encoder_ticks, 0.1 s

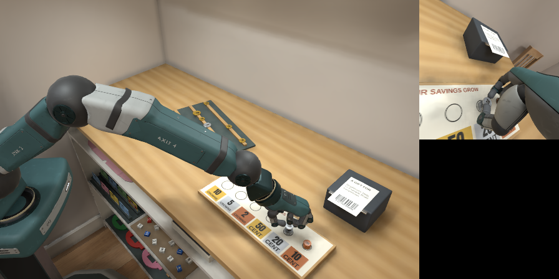R joints 6 47 76 20 0, 764 -57 33, 0 0 -100, 99 -10 0, 7, tips 18 31 107, 18 62 108, 6 44 63. Torso joints 553. Camera 605 -563 694, -3 80 -60, 100 0 -6
2115,2582,2909,2279,2049,7,18,31,107,18,62,108,6,44,63,553

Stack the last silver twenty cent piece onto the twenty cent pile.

2116,2586,2909,2276,2048,0,19,36,104,19,55,105,6,44,63,553
